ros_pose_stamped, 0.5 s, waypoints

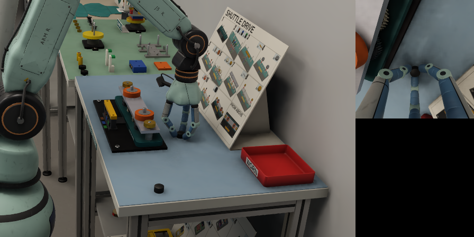R 378 25 16, -1 0 -100, 100 -1 -1, 19, tips 0 -16 148, 15 9 148, -16 9 148. Base. Camera -57 -1230 639, 29 87 -40, 96 -29 8
pose: {position: {x: 0.3782, y: 0.0249, z: 0.0160}, orientation: {x: -0.710, y: -0.704, z: 0.003, w: 0.006}}
gripper: {position: 0.0189}
thumb: {thumb_x: 0.0000, thumb_y: -0.0162, thumb_z: 0.1476}
index: {index_x: 0.0154, index_y: 0.0092, index_z: 0.1478}
middle: {middle_x: -0.0157, middle_y: 0.0091, middle_z: 0.1476}
base: {forward: 0.0000, left: 0.0000, turn_left: 0.000}

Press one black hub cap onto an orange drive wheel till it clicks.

pose: {position: {x: 0.3782, y: 0.0249, z: 0.0145}, orientation: {x: -0.710, y: -0.704, z: 0.003, w: 0.006}}
gripper: {position: 0.0005}
thumb: {thumb_x: 0.0000, thumb_y: -0.0001, thumb_z: 0.1380}
index: {index_x: -0.0062, index_y: -0.0033, index_z: 0.1341}
middle: {middle_x: 0.0059, middle_y: -0.0032, middle_z: 0.1339}
